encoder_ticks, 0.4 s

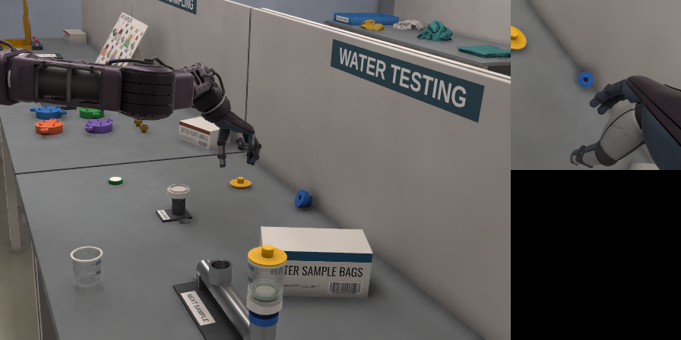R joints 90 58 -98 101 52 -70 60, 555 -289 142, -5 -17 -98, 98 -19 -2, 56, tips 12 5 105, 21 74 106, 5 73 106, -8 35 54, -18 33 49. Torso joints 731. Base. Camera -270 -1314 607, 61 71 -35, 77 -64 5
3076,2705,929,3198,2643,1248,2728,56,12,5,105,21,74,106,5,73,106,-8,35,54,-18,33,49,731,0,0,2048

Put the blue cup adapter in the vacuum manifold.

3094,2653,857,3110,2621,1386,2456,62,13,2,105,20,76,106,5,77,106,-8,34,55,-18,33,50,733,0,0,2048
